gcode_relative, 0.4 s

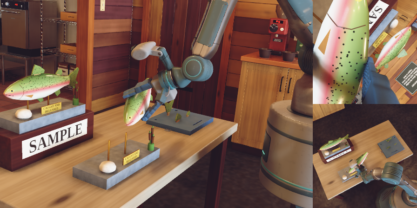R 614 172 233, 87 -9 -48, 48 27 83, 81. Base. Camera 218 1286 547, 25 -93 -27, -96 -28 8

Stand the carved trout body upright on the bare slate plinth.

G91 G1 X11.7 Y34.4 Z14.3 A6.9 B-13.7 C-7.4 S71.4
